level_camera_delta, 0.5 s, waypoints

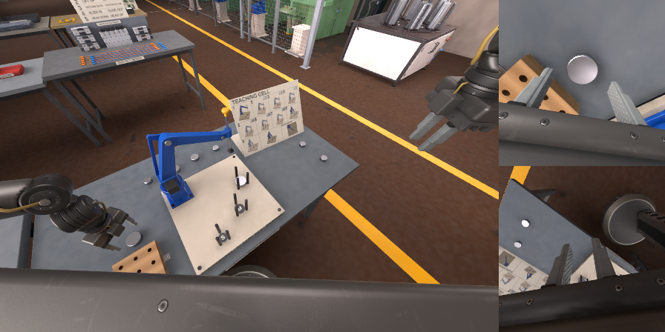R 401 270 283, 0 100 0, -7 0 -100, 28. L -449 629 167, 0 100 0, 25 0 97, 80. Base. Head 2 52. Camera 673, 0 79 61, 100 0 0

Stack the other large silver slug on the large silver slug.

R500500500 L502551501 B500500500
